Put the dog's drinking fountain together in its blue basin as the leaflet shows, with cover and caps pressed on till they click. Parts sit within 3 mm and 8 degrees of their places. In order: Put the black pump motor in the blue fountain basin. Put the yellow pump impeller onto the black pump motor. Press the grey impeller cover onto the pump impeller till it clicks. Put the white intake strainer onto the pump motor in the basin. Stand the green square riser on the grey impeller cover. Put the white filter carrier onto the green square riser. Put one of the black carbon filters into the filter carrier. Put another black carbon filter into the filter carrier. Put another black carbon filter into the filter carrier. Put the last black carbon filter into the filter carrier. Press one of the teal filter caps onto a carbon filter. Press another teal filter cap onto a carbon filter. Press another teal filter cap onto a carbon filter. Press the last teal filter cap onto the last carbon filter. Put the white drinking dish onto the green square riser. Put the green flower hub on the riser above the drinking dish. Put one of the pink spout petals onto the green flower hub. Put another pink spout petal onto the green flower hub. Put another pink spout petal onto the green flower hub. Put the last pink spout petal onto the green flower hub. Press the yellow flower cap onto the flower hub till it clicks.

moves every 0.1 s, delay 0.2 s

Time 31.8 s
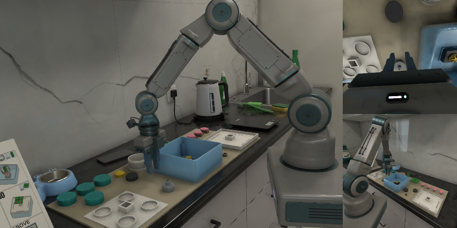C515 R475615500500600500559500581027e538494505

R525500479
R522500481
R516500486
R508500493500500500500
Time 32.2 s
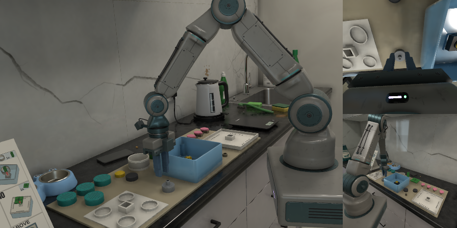C515 R483614491500600500559500581027e541490500

hold
hold
hold
R500508501
R500516501
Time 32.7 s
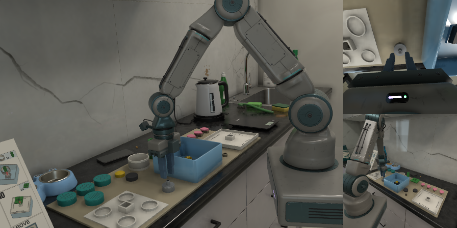C515 R486614489500600500559500581027e543488498

R500520501
R500517500
R500510500
hold
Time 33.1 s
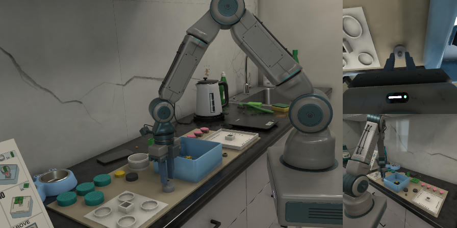C515 R486620489500600500559500581027e539491498

hold
R500500500500500500473
hold
hold
hold
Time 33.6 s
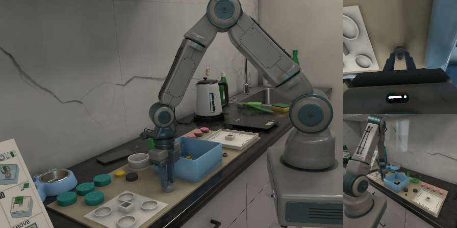C515 R486623489500600500559500581027e538492498

hold
hold
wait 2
R500490500
R500478500e515489503
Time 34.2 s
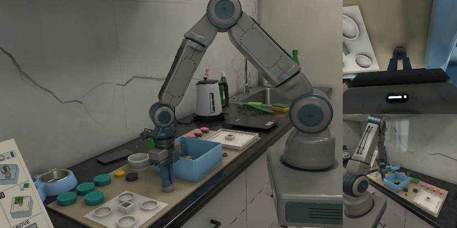C515 R486622489500600500559500581012e538492498

R501464501
R502457504
R505456511
R510461521
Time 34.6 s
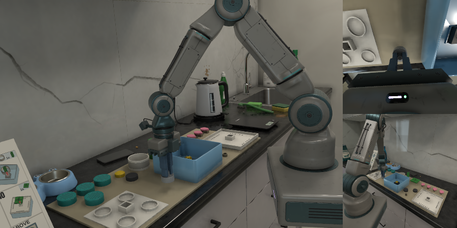C515 R486611489500600500559500581012e543488499

R515474533
R518487542
R520497546
R521501546
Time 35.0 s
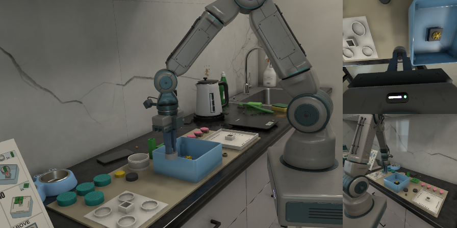C515 R491597500500600500559500581012e557481499

R520503546
R519504544
R516511536
R512519526e498507519
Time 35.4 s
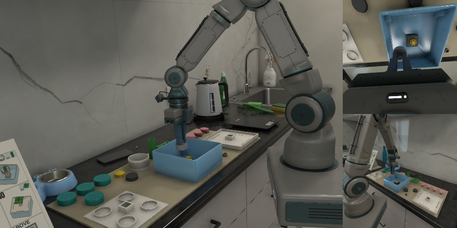C515 R500598519500600500559500581012e563479504

R506522515e493509517
R503520506
R501512500
hold
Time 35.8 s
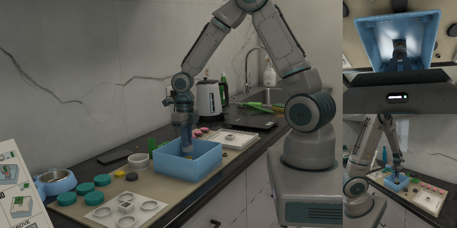C515 R505605529500600500559500581012e563481511

R500500500
hold
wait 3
R500506500
R500511501
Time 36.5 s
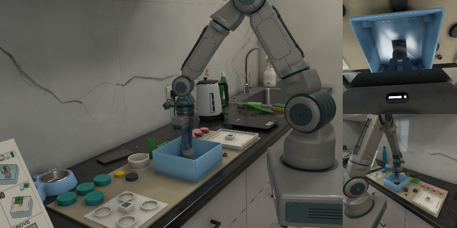C515 R505607529500600500559500581012e561483512

R500511501
R499508500
R500509499
R500511500
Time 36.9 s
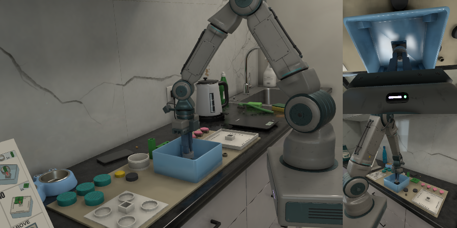C515 R505611529500600500559500581012e559484513

R500508500
hold
hold
R499507500
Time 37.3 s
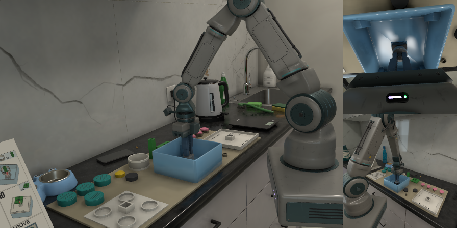C515 R505614529499600500559500581012e558485514

R499510500
R499513500
R499515500
hold
R499515500
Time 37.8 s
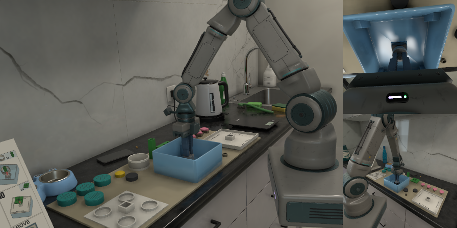C515 R505614529499600501559500581013e557485514

hold
hold
R499505500
R499495500
R499486500
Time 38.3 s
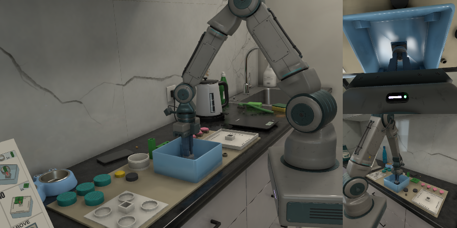C515 R505614529499600500559501581013e558485515

R500479499
R501485500
hold
hold
